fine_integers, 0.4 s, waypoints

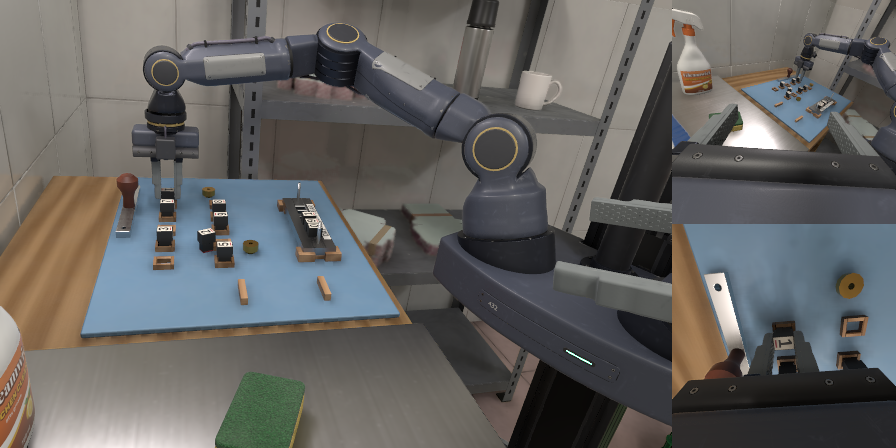R 462 -619 42, 0 0 -100, -90 43 0, 23. L 419 96 262, 22 -96 -18, -96 -25 15, 110. Base. Camera 813 219 416, -62 -66 -42, -76 64 12
46194,-61868,4153,-16825,26520,-1,2303,41870,9638,26200,15845,-10717,11709,11000,0,0,0

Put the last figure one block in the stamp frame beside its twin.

45788,-61502,8063,-16009,27031,20,1801,41862,9637,26203,15839,-10715,11716,11000,-9,11,0
